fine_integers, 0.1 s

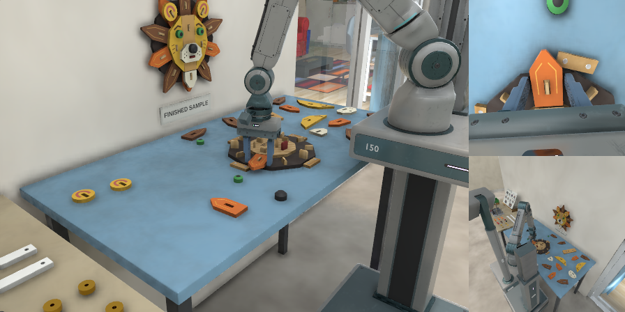R 271 -342 845, 0 0 -100, 30 -96 0, 53. Base. Camera 1118 275 1302, -71 -59 -39, -64 77 -1
27138,-34241,84542,-31048,-4706,8,5299,0,0,0

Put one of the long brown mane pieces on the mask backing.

27128,-34369,85813,-31053,-4705,77,5299,0,0,-3
